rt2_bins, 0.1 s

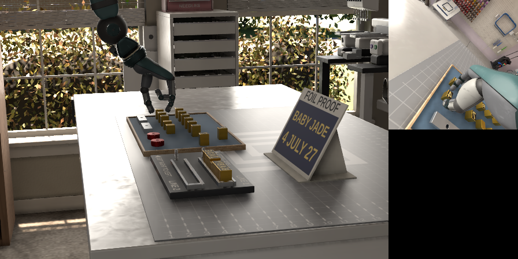R 76 -578 40, 0 0 -100, 0 -100 0, 15, tips 15 26 125, 15 69 125, 7 44 74. Base. Camera -1567 -364 348, 96 -18 -22, -19 -98 -2

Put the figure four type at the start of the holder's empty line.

0 128 128 127 128 128 128 233 128 128 128 128 128 128 128 128 128 128 128 128
